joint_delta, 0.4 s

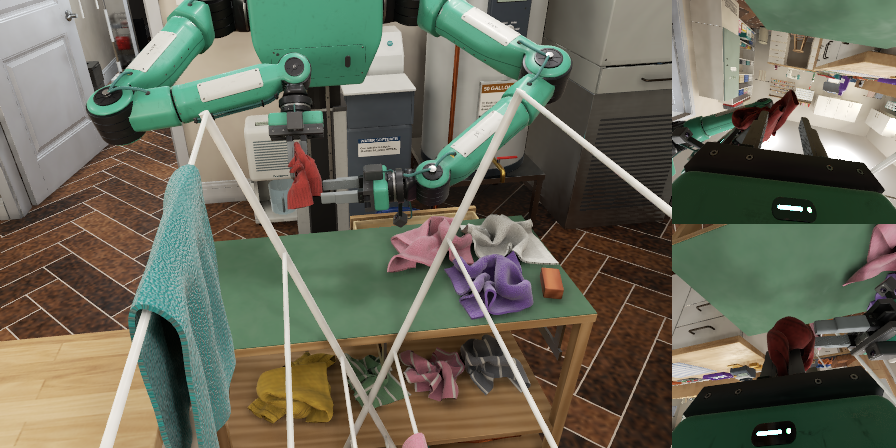R joints 67 30 -84 131 -147 105 95, 494 -76 1043, 61 -4 -79, 8 100 0, 10. L joints 69 37 -100 92 0 41 61, 537 -19 1015, -15 -99 -8, 99 -15 1, 46. Torso joints 740. Base. Camera 1498 -81 1531, -85 7 -53, 10 99 -4

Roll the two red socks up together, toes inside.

R500499500500500502502496 L486438508490500445499500 B500500500
